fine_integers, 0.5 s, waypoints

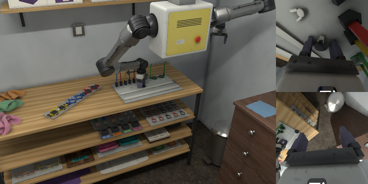R 241 -520 306, 0 0 -100, -57 -82 0, 94. L 329 76 20, 0 0 -100, 71 -71 0, 51. Base. Camera -1198 810 959, 78 -36 -51, -42 -91 0
24070,-52011,30589,-29953,9406,24,9400,32857,7641,2000,29027,12014,23,5083,0,0,0

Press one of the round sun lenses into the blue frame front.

24088,-52017,30610,-29953,9406,25,9400,32910,7640,2012,29103,11812,9,4751,6,7,2
